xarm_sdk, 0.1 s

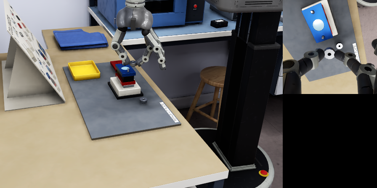R 527 340 990, 0 0 -100, -96 27 0, 19, tips 0 -23 175, 30 95 176, 0 19 178, -30 95 176. Camera 765 1437 1458, -21 -86 -47, -97 22 3
arm.set_servo_cartesian([527.0, 339.7, 990.0, -180.0, 0.1, -105.9])
arm.set_gripper_position(109)
arm.move_thumb(0.0, -23.4, 175.3)
arm.move_index(30.3, 94.7, 176.4)
arm.move_middle(0.0, 19.3, 177.9)
arm.move_ring(-30.3, 95.2, 175.5)

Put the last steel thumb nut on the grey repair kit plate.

arm.set_servo_cartesian([508.1, 384.0, 986.6, -180.0, -0.1, -105.9])
arm.set_gripper_position(27)
arm.move_thumb(0.0, -18.1, 172.9)
arm.move_index(30.3, 95.2, 176.3)
arm.move_middle(0.0, 8.8, 173.7)
